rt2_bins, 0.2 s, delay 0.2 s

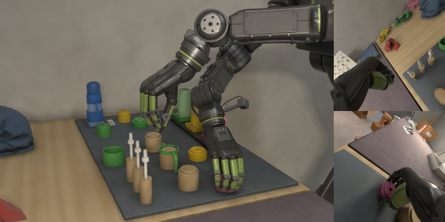R 486 132 28, 1 -1 -100, 0 100 -1, 48, tips 16 13 124, 21 77 126, 4 76 126, -12 71 122, -28 74 109. L 680 179 215, 0 -1 -100, -98 17 0, 0, tips 15 -41 124, 22 -51 126, 4 -50 125, -12 -51 121, -28 -53 110. Base. Camera 939 912 470, -34 -90 -28, -94 35 -1

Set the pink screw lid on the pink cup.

0 123 117 144 128 128 136 172 128 128 128 128 126 127 128 125 128 128 125 128 128 125 128 128 128 128 128 128 128 254 128 128 128 128 128 128 128 128 128 128 128 128 128 128 128 128 128 128
